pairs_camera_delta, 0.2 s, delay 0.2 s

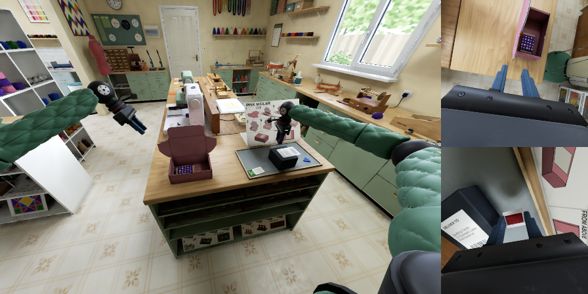R 376 -43 946, 0 80 60, 1 -60 80, 39. L -376 -83 711, 49 66 57, 19 56 -81, 30. Base. Head -14 36. Camera 620, 0 -80 -60

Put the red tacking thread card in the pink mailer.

R: position x=-29 y=-18 z=-32 rotation rx=-0.2 ry=+0.0 rz=-0.1 grip=-5 | L: position x=+0 y=+0 z=+1 rotation rx=+0.0 ry=+0.1 rz=-0.1 | base forward=+0 left=+0 turn_left=+0.0 | head pan=+0.0 tilt=-0.2
